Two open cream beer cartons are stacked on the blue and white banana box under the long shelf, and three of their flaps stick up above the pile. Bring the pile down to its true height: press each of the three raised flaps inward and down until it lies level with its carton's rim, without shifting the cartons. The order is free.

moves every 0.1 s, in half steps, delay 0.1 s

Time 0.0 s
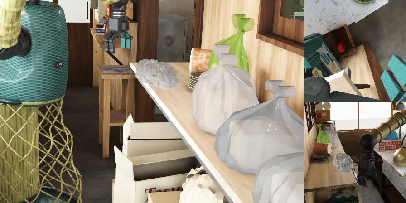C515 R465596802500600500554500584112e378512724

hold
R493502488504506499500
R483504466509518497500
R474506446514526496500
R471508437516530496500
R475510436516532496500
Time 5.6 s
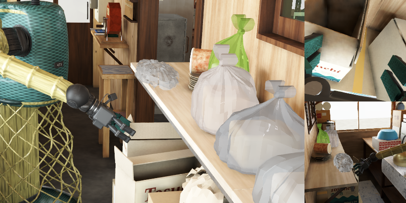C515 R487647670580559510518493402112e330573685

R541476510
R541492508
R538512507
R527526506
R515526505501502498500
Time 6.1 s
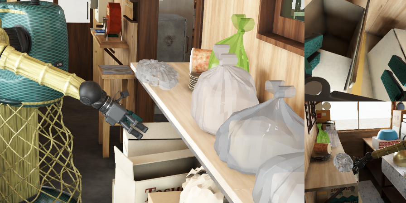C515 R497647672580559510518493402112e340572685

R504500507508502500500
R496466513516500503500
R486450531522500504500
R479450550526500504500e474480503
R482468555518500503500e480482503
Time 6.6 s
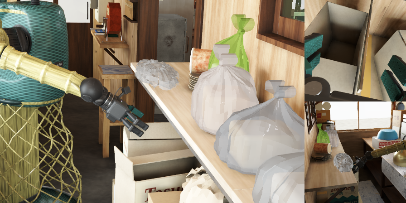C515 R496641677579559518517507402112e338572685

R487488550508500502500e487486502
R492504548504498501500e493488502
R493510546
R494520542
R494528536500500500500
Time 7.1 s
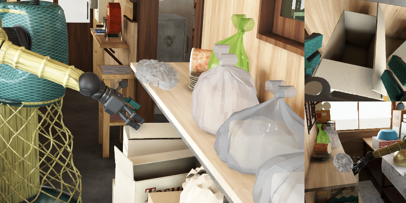C515 R492641691578558522517514402112e334568686

R496534526
R496530513
R491502495498496506500
R482470476494494513500
R481454446490492518500e497460510
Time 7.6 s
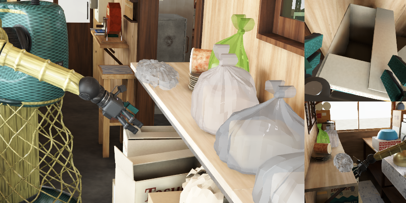C515 R490643691575562522519512403112e334566686

R479448423489490522500e506466508
R482452407489488524500e517474507
R484458401487488523500e527476508
R484460399487488523500e537476509
R484460401486488525500
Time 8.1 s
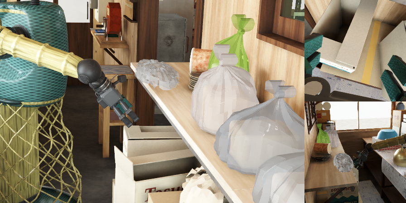C515 R484632667559578522528506404112e339559688

R485464402486488525500
R488468400487488523500
R489470397485488523500
R489472397484488525500
R491478397484490525500
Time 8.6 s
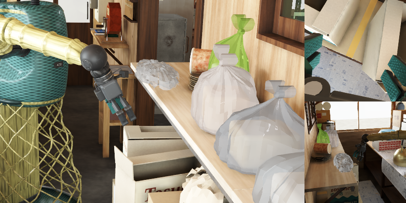C515 R480623638538591518538502408112e357557691

R495488405485490521500
R504508432490494514500
R512524460493498508500
R510518482
hold
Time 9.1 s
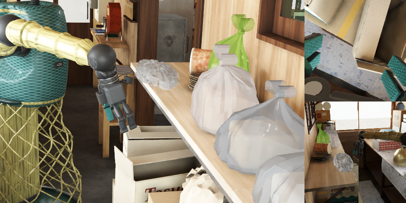C515 R481626622526596513543501410112e376564695

hold
R499498502
R502504501
R506520500
R513536500
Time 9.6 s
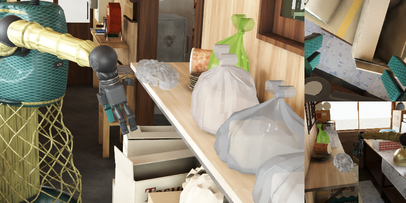C515 R481626622526596512543500409112e376563695

R519550499
R523554501
R525554501
R523550501e538530507
R519544499
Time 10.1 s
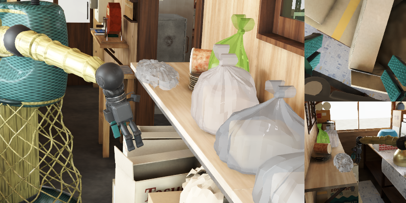C515 R487642622526596513543501410112e385573696

R519536499
R515532500
R515528500
R510528501
R504526501500500500500
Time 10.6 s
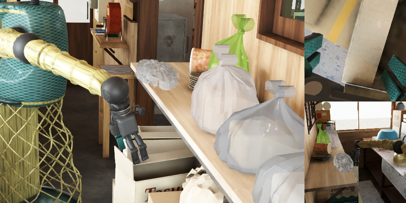C515 R491651621526596513543500410112e391581698

R500524500
R499522502
R498520506
R498516508
R495504511501498498500
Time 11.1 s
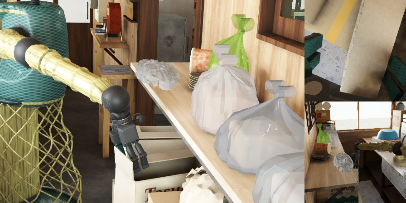C515 R491657622526596513543500410112e390583697

R491492516501496496500
R490474512504494493500
R489460507505492489496
R489458507505490489500
R489456509507490490494
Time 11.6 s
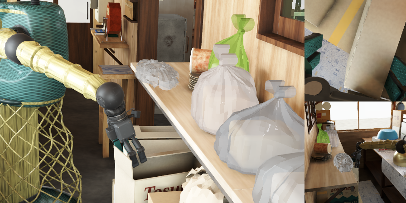C515 R489651625532593518549500413108e382579694

R488458511508488488500
R487462515508488486500
R482468520510488486500
R478472525510486486497e453504482
R478482531510486486500e445512482
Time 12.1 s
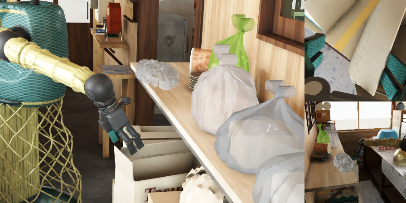C515 R485642628539588528557500418104e374577691

R478490533510488488500e448508485
R478494531509490490500
R480490525509492490500
R483480501503500489500
R483472472498510485500
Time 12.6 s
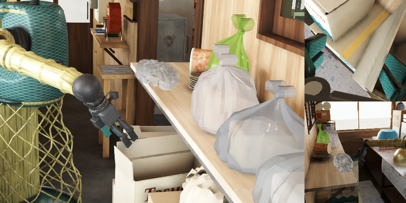C515 R479639635545580538565500424103e360578687

R473468452499516481500
R461474442502520480503
R459502442508520479503e447538488
R464532445514520481507e462566489
R471556452520518483500e475584493
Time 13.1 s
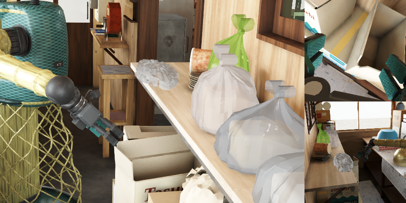C515 R470635621564570531550492414106e346582684

R478562460523518486506
R495554475518514489500
R509538490511508493500e511560503
R510520501505504497500
hold
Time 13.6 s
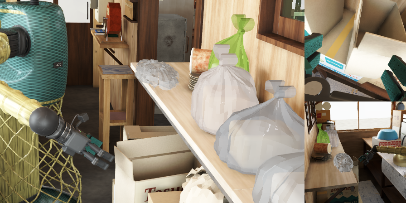C515 R468649613574558533539502408112e345600684

hold
hold
hold
R501500502
R501500502
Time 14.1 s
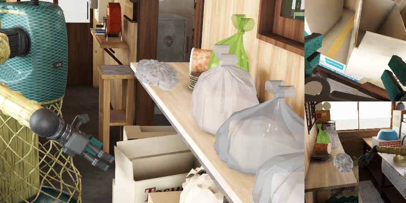C515 R468649613575558533539502408112e345602684

hold
hold
hold
hold
hold
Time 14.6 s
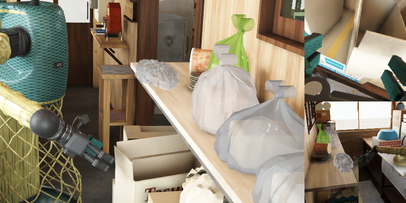C515 R468650613575558533539502408112e346602684

R517496513
R531494522
R535482521
R526468516501500498500
R525462516
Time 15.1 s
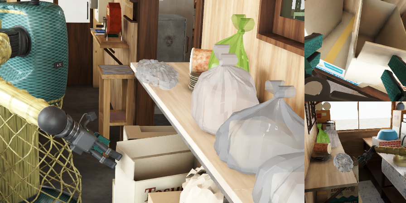C515 R474647616575558533539502408112e348601684

R529466515
R535476517
R538486520501498498500
R537496522
R536510519501498498500e527518506
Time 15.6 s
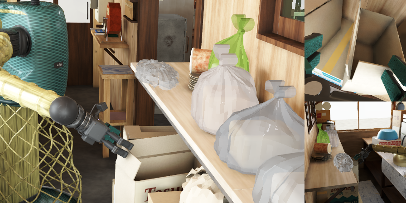C515 R484641621575557534540502408112e353599685

R530526517501498498500e524532505
R525536514501498496500
R516538509501496496500
R509526505499498498500
R504498501494510500500
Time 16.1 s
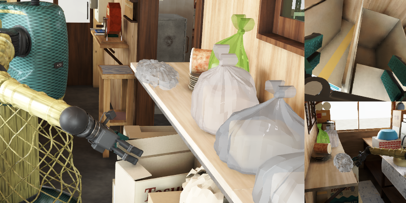C515 R489649624576555535542501409112e359606686

R505464497487520502500
R507444490481526501500
R513442483479528500500
R522460469485522500500
R525482457489516501500
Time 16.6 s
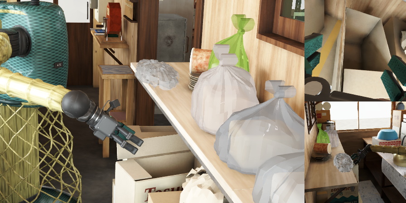C515 R493638619581558510522487403112e350597684

R524496453496512501500
R519496451499510498500
R518502455499508498500
R517512457499508498500
R516522461501508498500
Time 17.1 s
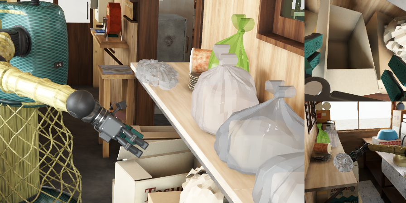C515 R498638606582558502513485402112e363599687

R514530467501508498500
R509536476499508498500
R505532485498508499500
R493498494
R478460496
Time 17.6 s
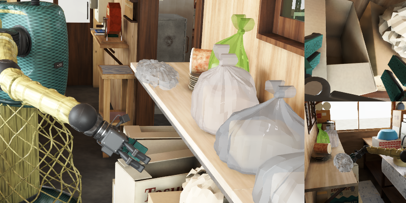C515 R500645600582557498508486401112e370603688

R450444491
R427446487
R412452480
R412462480
R427470485
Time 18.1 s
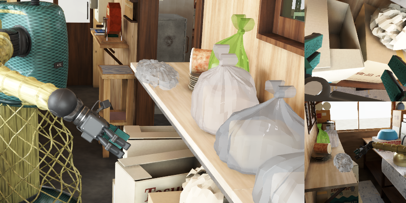C515 R483633596582557497507485401112e354597685

R448478491
R476488497
R494494500
hold
hold
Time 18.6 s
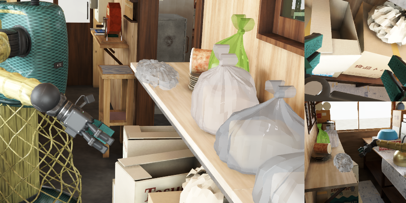C515 R473629594582557497507485401112e344595683

hold
hold
R500500500
hold
R501498502
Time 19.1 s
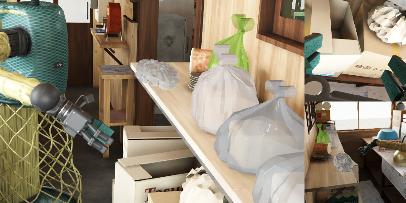C515 R473629594582557498507485401112e344595683

hold
hold
hold
hold
hold
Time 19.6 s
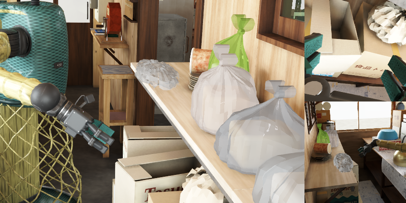C515 R473629594582557498507485401112e344595683

hold
hold
hold
hold
hold
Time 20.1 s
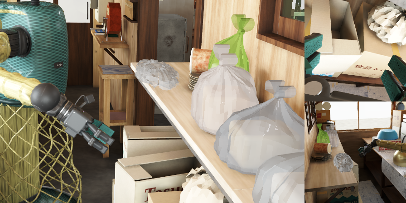C515 R473629594582557498507485401112e344595683

done
